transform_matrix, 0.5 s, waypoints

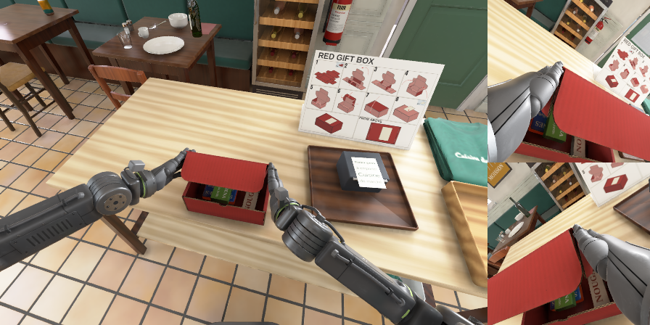R 449 -14 947, 43 84 -32, 82 -52 -26, 22, tips 44 89 61, 21 121 80, 2 126 89, -14 121 82, -34 103 71. L 478 116 950, 2 -95 -32, -96 -10 25, 23, tips 43 -90 59, 23 -122 79, 0 -130 84, -12 -122 82, -33 -101 74. Base. Head 0 50. Camera 129 1 1418, 64 0 -77, 0 -100 0
right matrix: 0.382 0.816 0.435 0.449 0.151 -0.519 0.841 -0.014 0.912 -0.255 -0.322 0.947; gripper: 0.022; thumb: 0.044 0.089 0.061; index: 0.021 0.121 0.080; middle: 0.002 0.126 0.089; ring: -0.014 0.121 0.082; little: -0.034 0.103 0.071
left matrix: 0.270 -0.963 0.019 0.478 -0.307 -0.105 -0.946 0.116 0.912 0.250 -0.324 0.950; gripper: 0.023; thumb: 0.043 -0.090 0.059; index: 0.023 -0.122 0.079; middle: 0.000 -0.130 0.084; ring: -0.012 -0.122 0.082; little: -0.033 -0.101 0.074
base: 0.000 0.000 0.000
head: -0.001 0.878

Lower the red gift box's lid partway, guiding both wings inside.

right matrix: 0.283 0.948 0.143 0.434 0.502 -0.273 0.821 -0.019 0.818 -0.161 -0.553 0.932; gripper: 0.023; thumb: 0.052 0.080 0.069; index: 0.016 0.110 0.091; middle: 0.004 0.122 0.092; ring: -0.015 0.121 0.082; little: -0.033 0.103 0.071
left matrix: 0.030 -0.976 -0.214 0.465 -0.577 0.158 -0.801 0.123 0.816 0.148 -0.558 0.933; gripper: 0.021; thumb: 0.049 -0.082 0.069; index: 0.017 -0.117 0.084; middle: 0.000 -0.116 0.097; ring: -0.014 -0.122 0.081; little: -0.034 -0.103 0.071
